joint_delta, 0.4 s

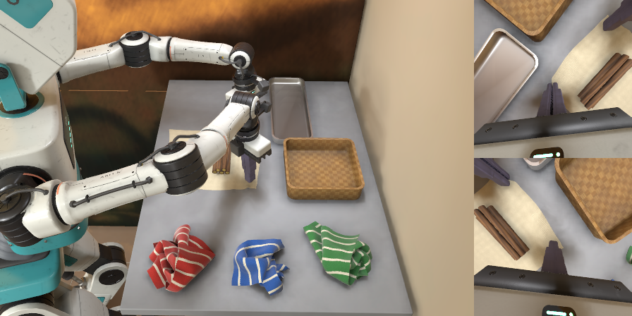R joints 105 11 -113 67 -71 73 27, 575 -59 23, 9 4 -100, 41 -91 0, 0. L joints 90 13 -90 43 -84 82 -33, 646 120 15, 8 -15 -99, -89 -46 0, 2. Torso joints 302. Base. Camera 249 -898 938, 24 69 -68, 95 -32 0

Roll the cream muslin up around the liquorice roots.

R501498503494504507493515 L498499500497501499499503
